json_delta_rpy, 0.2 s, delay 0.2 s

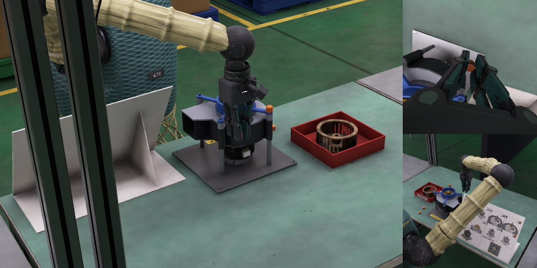R 732 -136 176, 1 0 -100, -11 -99 0, 13. Base. Camera 1816 -1129 987, -68 55 -49, 65 76 -4

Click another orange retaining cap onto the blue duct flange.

{"arm": {"position": {"x": -26.1, "y": 0.7, "z": 23.1}, "grip": 0.07}}
